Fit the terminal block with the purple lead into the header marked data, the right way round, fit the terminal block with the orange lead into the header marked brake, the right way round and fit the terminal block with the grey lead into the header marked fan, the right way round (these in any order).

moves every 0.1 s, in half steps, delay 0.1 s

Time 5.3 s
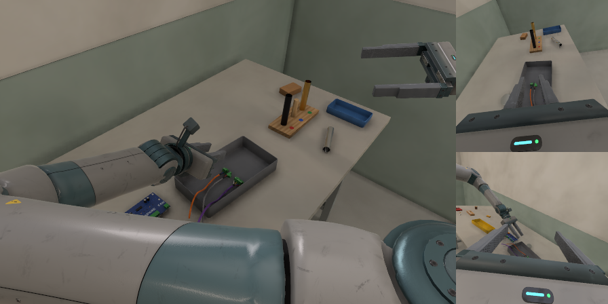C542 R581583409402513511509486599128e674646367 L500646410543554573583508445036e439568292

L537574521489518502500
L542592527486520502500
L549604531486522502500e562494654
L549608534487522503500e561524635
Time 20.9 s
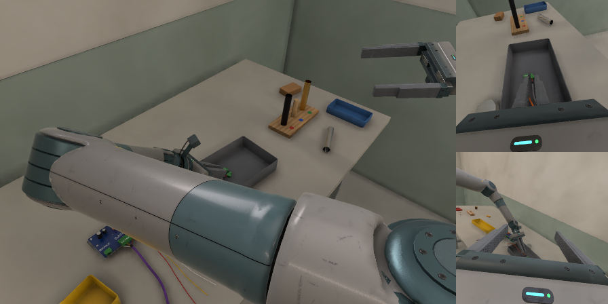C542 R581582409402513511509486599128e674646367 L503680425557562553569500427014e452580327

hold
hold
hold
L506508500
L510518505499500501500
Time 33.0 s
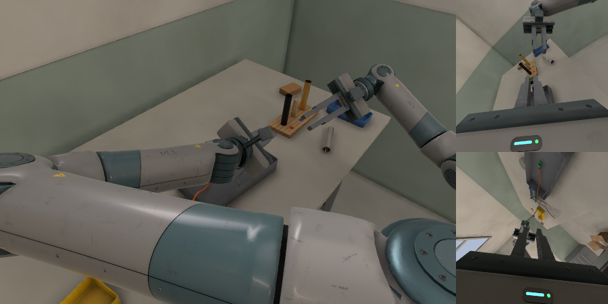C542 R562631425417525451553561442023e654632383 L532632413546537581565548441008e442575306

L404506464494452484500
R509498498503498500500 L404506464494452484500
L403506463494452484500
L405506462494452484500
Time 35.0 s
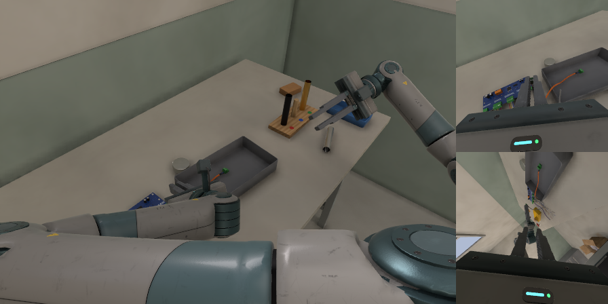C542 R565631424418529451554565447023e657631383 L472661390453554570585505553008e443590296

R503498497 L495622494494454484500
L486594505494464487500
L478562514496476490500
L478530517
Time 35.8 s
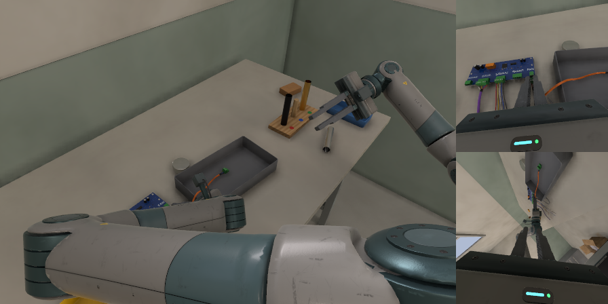C542 R565631424418529451554565447023e657632383 L468685392441563551565500576008e450603308

hold
hold
L500498503500500503500
L498498504
L498498504
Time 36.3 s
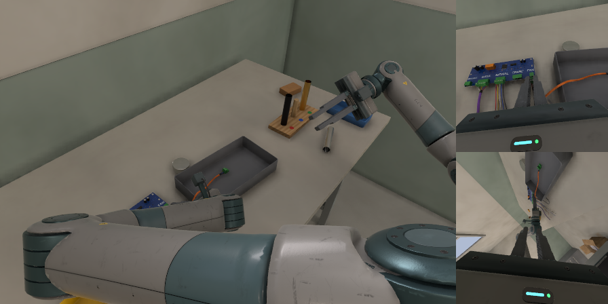C542 R565631424418529451554565447023e657631383 L467685392441563551565500576008e450603308

L497498503501500501500
L497498503
L497498503
L496498504
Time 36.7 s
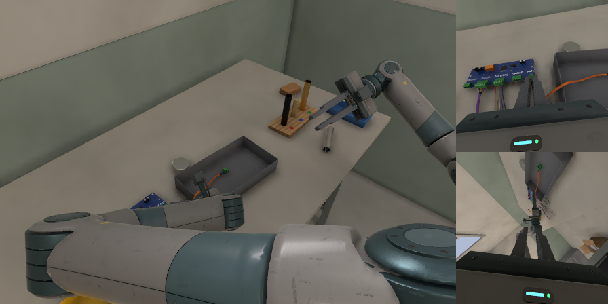C542 R565631424418529451554565447023e657631383 L467685393441562551565500576008e451603309

L493498507
L491498508
L490498509
hold
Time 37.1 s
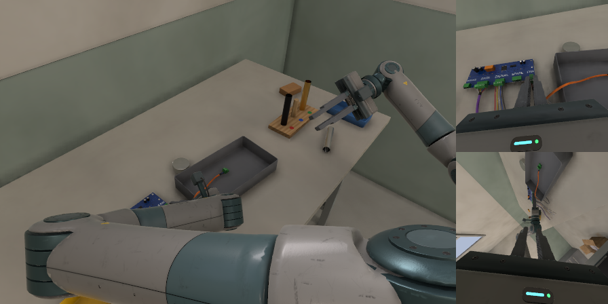C542 R565631424418529451554565447023e657631383 L466686394441562551566500575008e451603309

hold
L493500507503500503500
hold
hold
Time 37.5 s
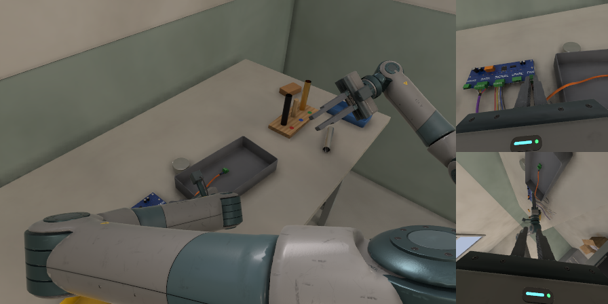C542 R565631424418529451554565447023e657631383 L466686394441563551565500576008e451603309

hold
L491500508
L488500511
L487502512503500503500
L485502513
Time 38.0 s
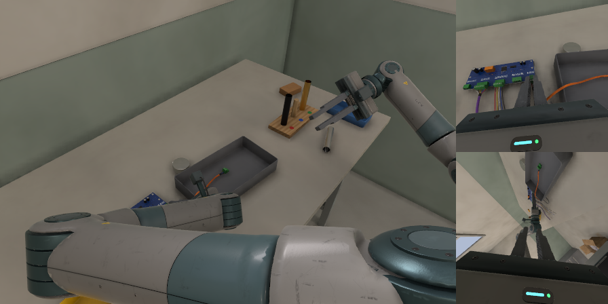C542 R566631424418529451554565447023e657631383 L466686394441562551566501576008e451603309

L485504513
L490502509
L494500505
L497498503500500500500
L501498499
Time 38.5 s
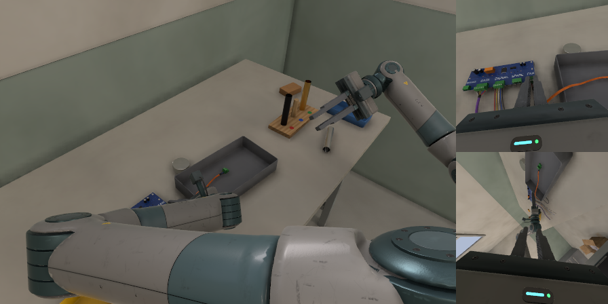C542 R566631424418529451554565447023e657631383 L465686395440561551565501576008e451603309

L506496498499500499500
hold
hold
hold
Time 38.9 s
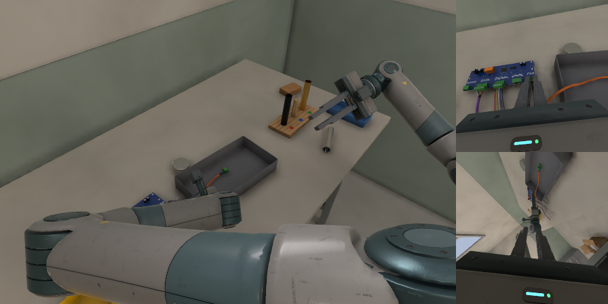C542 R565631424418529451554565447023e657631383 L465686395440562551565501576008e451603309

hold
R503498497 L504496499501500499511
L503496500
hold
hold
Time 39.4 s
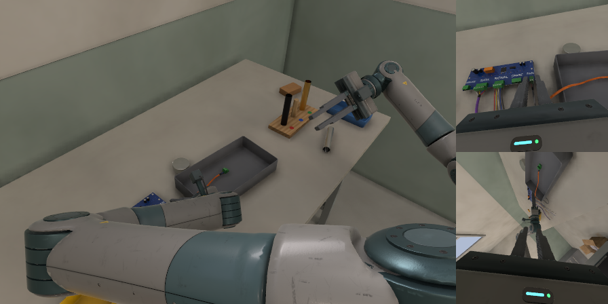C542 R565631424418529451554565447023e657632383 L465685395441562551565500576019e451603309

hold
hold
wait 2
L506482495500506500500
L510464491500514500500
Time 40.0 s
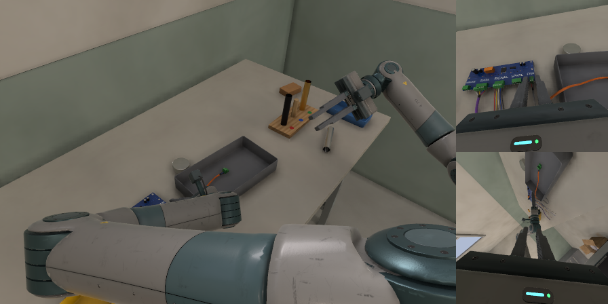C542 R565631424418529451554565447023e657631383 L465685395441562551565500576019e450603309

L518434487500526500500
L525416486499536501500
L530414495500542500500e464434447
L535426506500546500507e469438453
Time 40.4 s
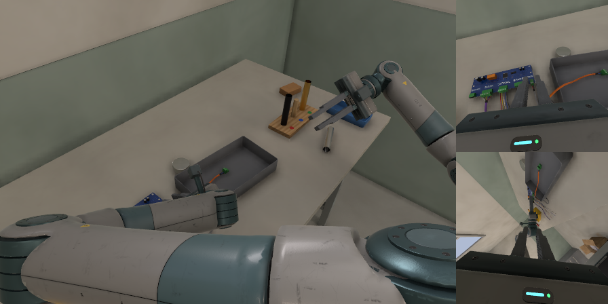C542 R565631424418529451554565447023e657631383 L468676393449563559575500566019e447597304

L540444521500548500500
L541458531500550500500
L542470538500550500500
L541476544501550501500
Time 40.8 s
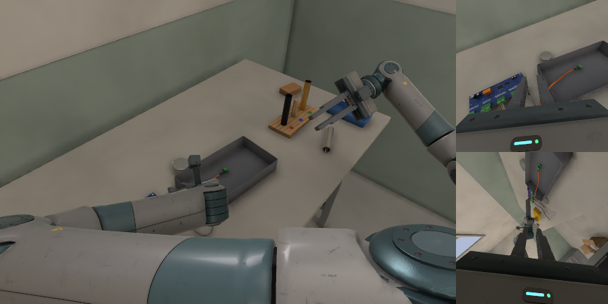C542 R565631424418529451554565447023e657632383 L473667397465563570590501544026e442589297

R503498497 L542482548500550500500
L542484551500550500500
L542486551500550500500
L542488551500550500500
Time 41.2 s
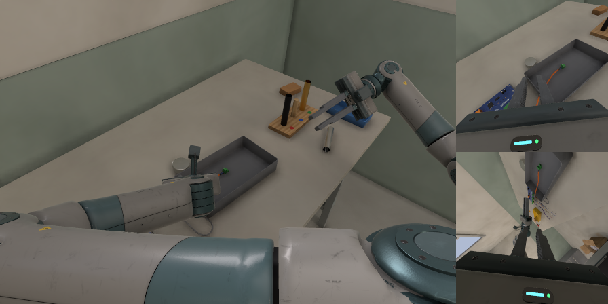C542 R565631424418529451554565447023e657632383 L479665405485563576598501518026e441585294

L542488548501550499500
L544486549501550499500
L544486549501548499500
L545490548500548500500
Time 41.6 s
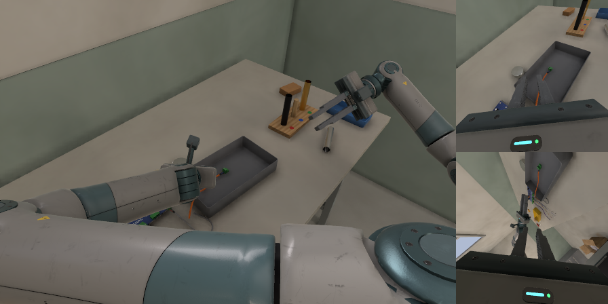C542 R565631424418529451554565447023e657632383 L486664413506563578600501491026e441582296

L545494548500548500500
L545498548500550500500
L542502548500550500500
L540510548500548500500
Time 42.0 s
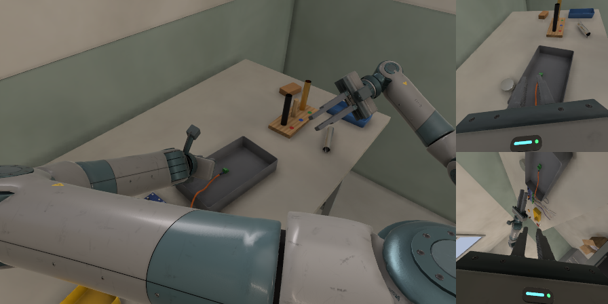C542 R565631424418529451554565447023e657632383 L493663421527563573594500465026e442576305

L538524546500548500500
L538540543500548500500
L540558539500546500500e565512619
L538572533499542501500e561546596
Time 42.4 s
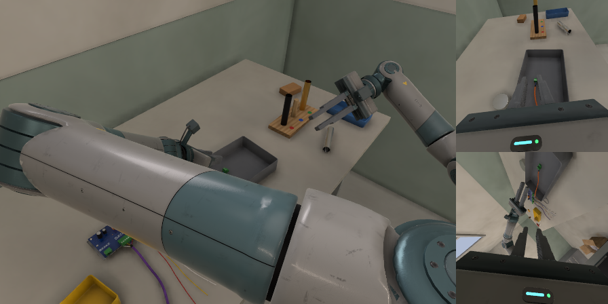C542 R565631424418529451554565447023e657632383 L499668428546562564581500441026e449568323

L533570522499534501500e552560574
L523554514499524501500e539556551
L515532505
L508516501501506501500
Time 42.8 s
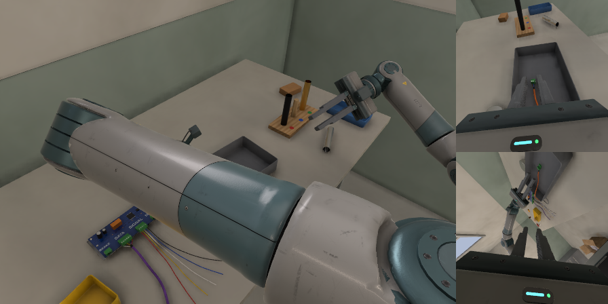C542 R565631424418529451554565447023e657632383 L503678433556563554569500428026e457574336

L504504499
hold
L501498499500500500500
hold
hold
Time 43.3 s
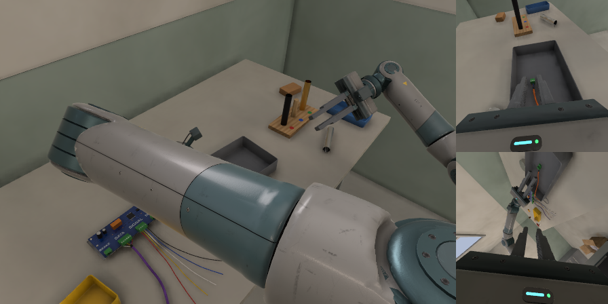C542 R565631424418529451554565447023e657632383 L504680433557563553568500426026e458577337

hold
L505508503
L510520505e513528512
L514530509e516542512
L515532511e518544511
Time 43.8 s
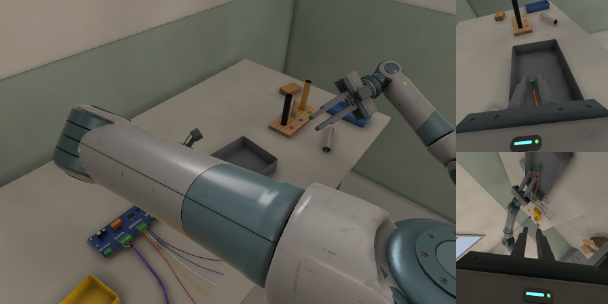C542 R565631424418529451554565447023e657632383 L504682434557563553568500426026e458578338

L514530509499500501500e519542515
L512526508e519532515
L510518505e515522511
L507514502e513518512
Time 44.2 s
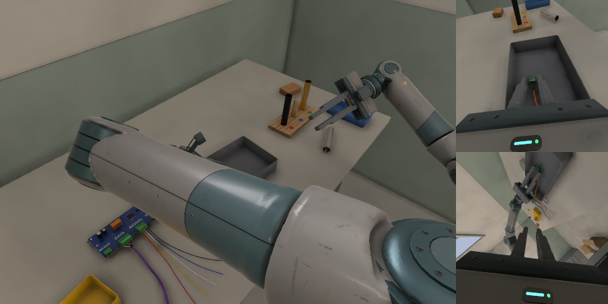C542 R565631424418529451554565447023e657632383 L506687436557563552568500426026e460584339

hold
hold
hold
hold
L503498497500500500473
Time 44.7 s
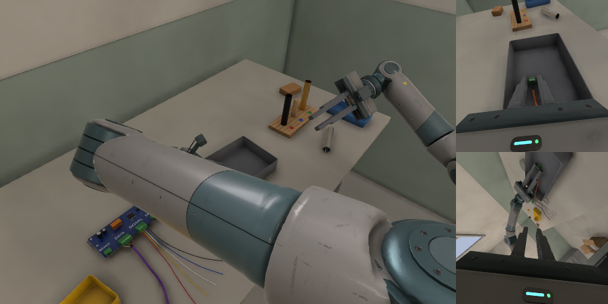C542 R565631424418529451554565447023e657632383 L506688436557563552568500426026e461586340

hold
hold
L501496499
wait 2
L502480496501494501500
L499462493501486501500
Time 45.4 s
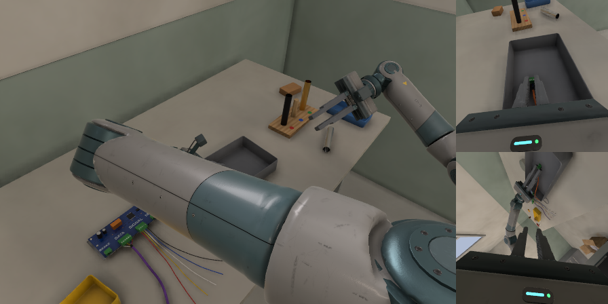C542 R565631424418529451554565447023e657632383 L506688436557563552568500426014e461586340

L495428486501474501500
L490400480501464499500
L489380475501456499500
L489370472501454499500
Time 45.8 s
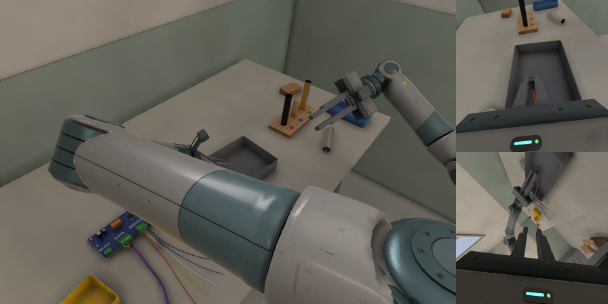C542 R565631424418529451554565447023e657632383 L505680434550563559576501435014e456579334

L489368472501452499500
L489370470500452500500e465440440
L485374465500450500500e468452437
Re498494504 L478378458500450500500e473458439
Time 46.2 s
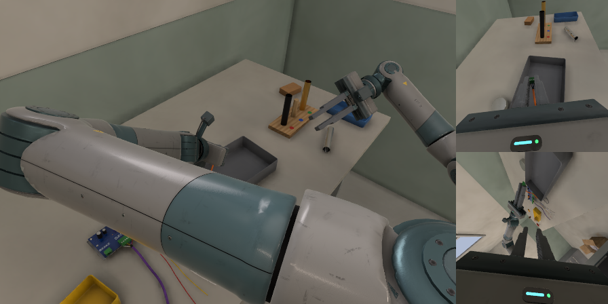C542 R565631424418529451554565447023e657632383 L503660430533562571590501457014e448568322

L468386448500450500500
L458396438501452501500
L444410424501452501500
L432422411501452501500
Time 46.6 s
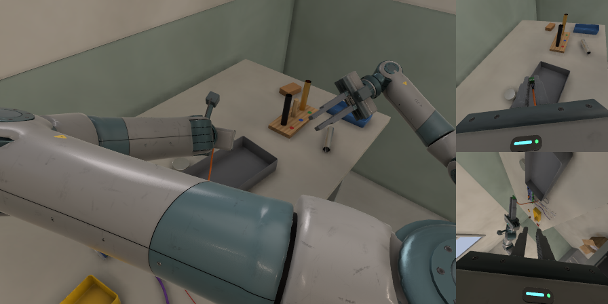C542 R565631424418529451554565447023e658631383 L499642423513562577599501483014e443561311

L422440400501456501500
L416460393500460500500
L412480391500466500500
L407492390500468500500
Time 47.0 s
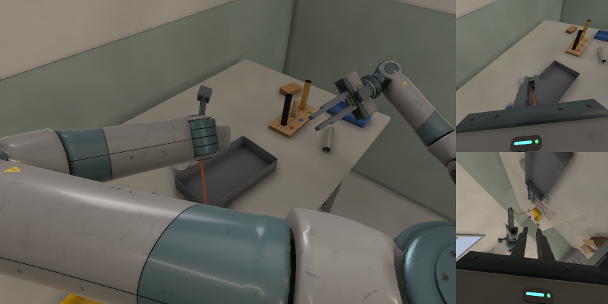C542 R565631424418529451554565447023e658631383 L487631408493562578600501507014e439561295

L407500390501472501500
L409504388501472501500
L409506388501474501500
L410506387500474500500
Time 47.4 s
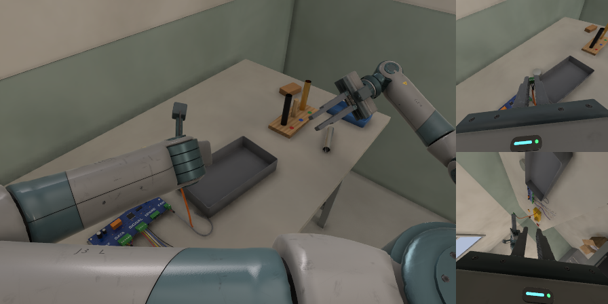C542 R565631424418529451554565447023e658631383 L472631391481562576597501524014e437565274

L408506387500474500500
L408506387500474500500e530528362
L409512388500472500500e535532368
L410518390501472501500e540530376
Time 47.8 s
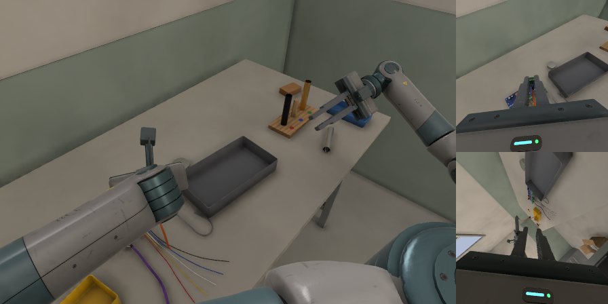C542 R565631424418529451554565447023e658631383 L458632373470561573593501537014e441569250

L414534394501470501500e539526399
L420552400501470501500
L433580415500468500500e513500470
L447602434500468500500e488480529
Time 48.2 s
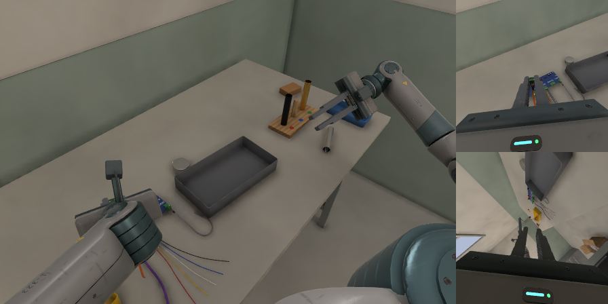C542 R565631424418529451554565447023e658631383 L444637356459561568586501551014e447574232

L470622460499470501500e462470595
L488632484499474501500e447474651
L504638502500476500500e448494688
L515640511500478500500e463522699
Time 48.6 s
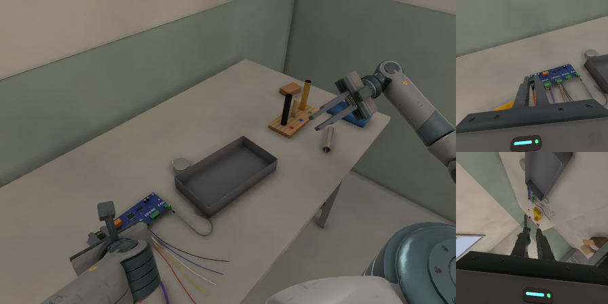C542 R565631424418529451554565447023e657631383 L437655348448561560576501565014e443570241

L518638514500480500500e479552687
L517630517500480500500e495576657
L504600520501484499500
L490564525
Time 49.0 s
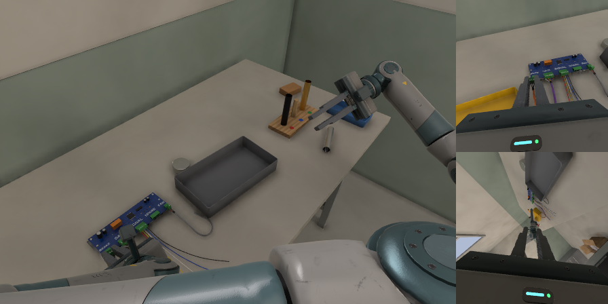C542 R565631424418529451554565447023e658631383 L438677351442560554569501573014e438575270

L483530523
L485510519
hold
hold
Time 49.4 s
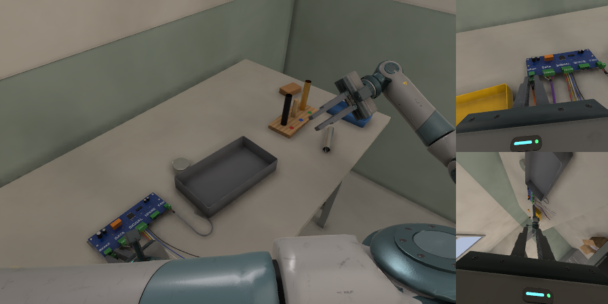C542 R565631424418529451554565447023e658631383 L436685355440560552565500576014e439581278

L500498500
hold
hold
L499498499
L497498500501498501500
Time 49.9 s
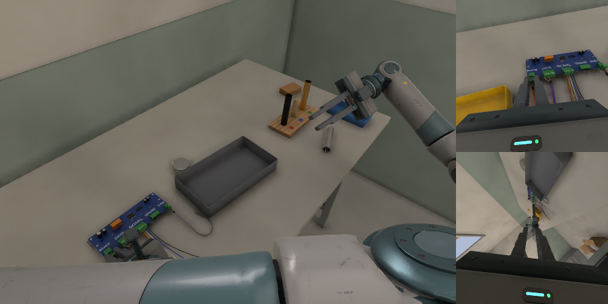C542 R565631424418529451554565447023e658631383 L435685355440561552565500576014e439581278

L497498503
hold
L498498504
L497498503
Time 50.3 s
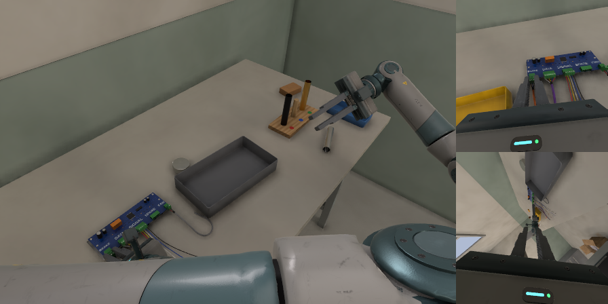C542 R565631424418529451554565447023e658631383 L435686356439560552565500576014e439581279

L496498504
L493500507
L491500508
L488500508
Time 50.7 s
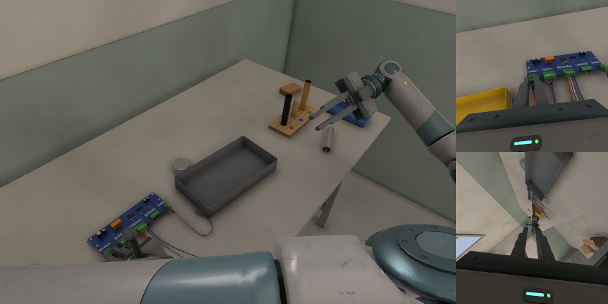C542 R565631424418529451554565447023e658631383 L434685356439560552565500576014e439581279

hold
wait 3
L488502508
L485504510503500503500
L481504514
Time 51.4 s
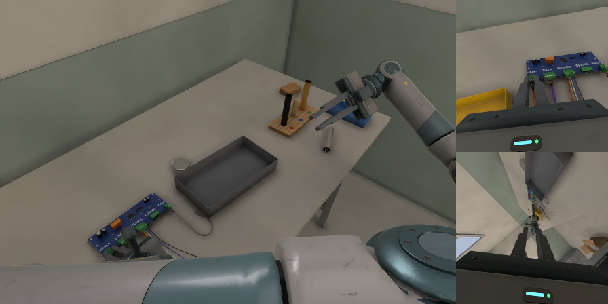C542 R565631424418529451554565447023e657631383 L434685356439561552565500576014e439581279

L479506516
hold
L485506510500498503500
L490504506
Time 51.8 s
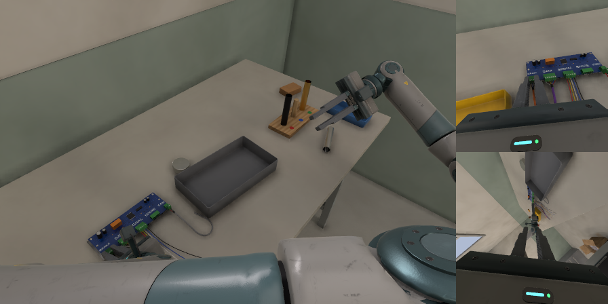C542 R566631424418529451554565447023e657631383 L433686357439560552565500576014e439581279

L494500502499500501500
L499500499499500499500
L503498495
hold
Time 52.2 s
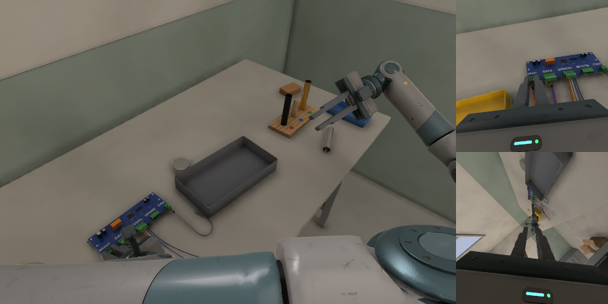C542 R565631424418529451554565447023e657631383 L433686357439560552565500576014e439581279

hold
L504498496
hold
hold
hold
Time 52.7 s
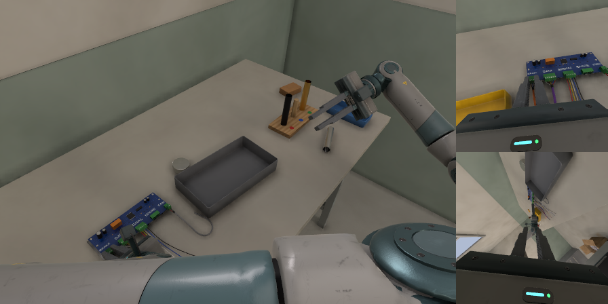C542 R565631424418529451554565447023e658631383 L433685357439560552565500576014e439581279

L503498497499500499511
L501498499
L500496500
L500494500
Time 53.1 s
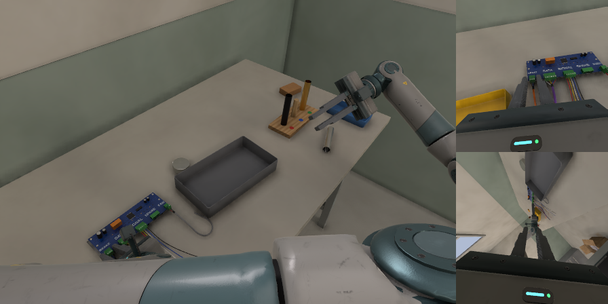C542 R565631424418529451554565447023e658631383 L433686357439561552565500576025e439581278

L503486497
L507472493
L513450488
L518430484
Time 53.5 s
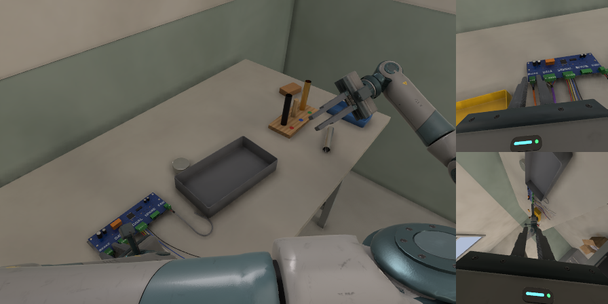C542 R565631424418529451554565447023e658631383 L434683357440561551565500576025e439580277

L521416481
L522410480
L522410480
L524416482
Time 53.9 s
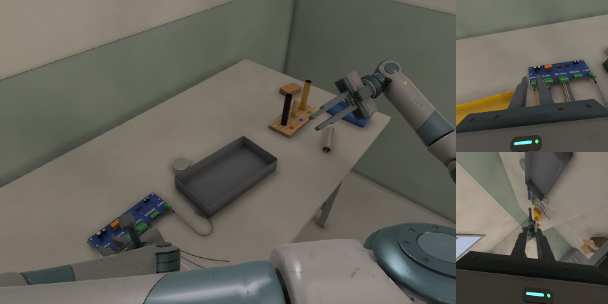C542 R565631424418529451554565447023e658631383 L437671354440561551565500576025e438575269

L518430484
L513448488
L509468492
hold
